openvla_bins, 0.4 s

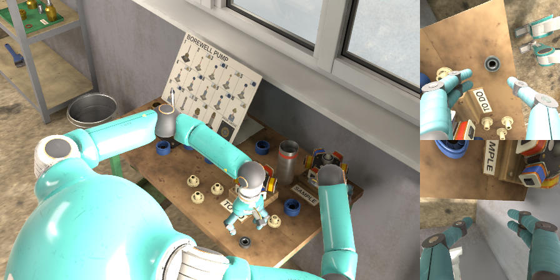R 383 200 1433, 31 43 85, 53 -82 23, 62, tips 0 -40 145, 12 39 147, -12 39 147. L 104 254 1407, -1 70 71, -93 26 -27, 61, tips 0 40 145, 12 -39 146, -12 -39 147. Base. Camera 1960, 0 -74 -67

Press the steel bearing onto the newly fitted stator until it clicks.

128 128 128 128 128 128 126 128 128 128 128 128 128 128 128 128 124 142 127 118 123 124 124 128 128 128 128 128 128 128 128 128 128 128 128
